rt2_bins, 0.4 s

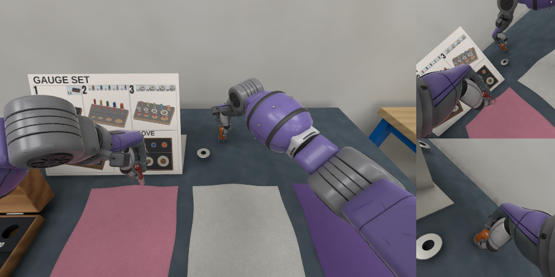R 708 -53 870, 0 0 -100, 96 27 0, 16, tips 16 27 124, 21 60 125, 4 56 126, -12 52 122. L 451 159 961, 0 -1 -100, -99 15 0, 5, tips 15 -35 124, 21 -57 126, 4 -54 125, -12 -50 122. Base. Head 0 41. Camera 178 0 1298, 75 0 -66, 0 -100 0

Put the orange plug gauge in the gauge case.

0 128 129 146 128 128 128 251 128 128 128 128 128 128 128 128 128 128 128 128 128 128 128 128 128 128 255 128 128 128 128 128 128 128 128 128 128 128 128 128 128 128 128 128
